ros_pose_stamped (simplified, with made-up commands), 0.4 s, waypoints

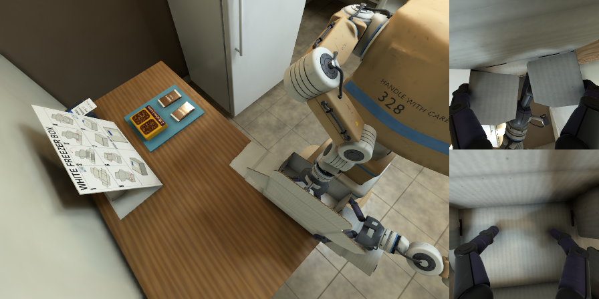R 412 -70 838, 44 -2 -90, -3 -100 1, 90, tips 0 -53 146, 0 54 147. L 378 28 859, 15 -89 -43, 99 9 15, 126, tips 0 97 130, 0 -96 133. Base. Camera 667 -76 1574, -25 -38 -89, -73 67 -8
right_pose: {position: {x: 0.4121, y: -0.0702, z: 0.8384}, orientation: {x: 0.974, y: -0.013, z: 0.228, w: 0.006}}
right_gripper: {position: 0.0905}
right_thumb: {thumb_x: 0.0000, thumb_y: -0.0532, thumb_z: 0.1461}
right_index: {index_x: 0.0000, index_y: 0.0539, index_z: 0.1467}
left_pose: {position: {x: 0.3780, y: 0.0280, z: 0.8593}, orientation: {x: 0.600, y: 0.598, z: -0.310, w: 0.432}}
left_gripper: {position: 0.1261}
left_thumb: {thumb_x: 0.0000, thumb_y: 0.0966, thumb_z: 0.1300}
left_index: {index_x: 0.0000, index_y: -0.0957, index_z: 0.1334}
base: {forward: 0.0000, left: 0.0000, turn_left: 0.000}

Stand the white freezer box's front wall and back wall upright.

right_pose: {position: {x: 0.4121, y: -0.0700, z: 0.8312}, orientation: {x: 0.974, y: -0.014, z: 0.226, w: 0.005}}
right_gripper: {position: 0.0742}
right_thumb: {thumb_x: 0.0000, thumb_y: -0.0534, thumb_z: 0.1458}
right_index: {index_x: 0.0000, index_y: 0.0467, index_z: 0.1477}
left_pose: {position: {x: 0.3841, y: 0.0197, z: 0.8796}, orientation: {x: 0.571, y: 0.604, z: -0.356, w: 0.428}}
left_thumb: {thumb_x: 0.0000, thumb_y: 0.0757, thumb_z: 0.1429}
left_index: {index_x: 0.0000, index_y: -0.0702, index_z: 0.1452}
